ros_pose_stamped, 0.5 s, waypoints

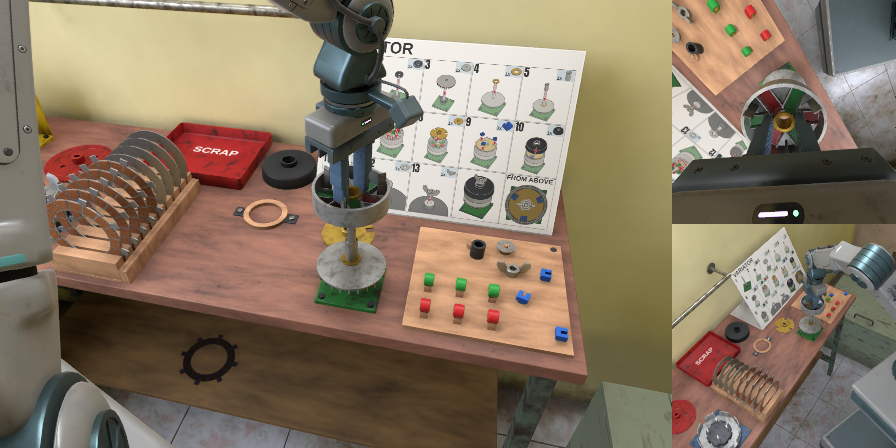R 531 86 180, 0 0 -100, -99 17 0, 28. Camera 72 -212 578, 63 44 -64, 56 -83 -2
pose: {position: {x: 0.5308, y: 0.0859, z: 0.1799}, orientation: {x: -0.645, y: 0.764, z: 0.000, w: 0.001}}
gripper: {position: 0.0281}

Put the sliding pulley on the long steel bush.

pose: {position: {x: 0.5309, y: 0.0863, z: 0.1212}, orientation: {x: -0.645, y: 0.764, z: -0.001, w: 0.005}}
gripper: {position: 0.0187}
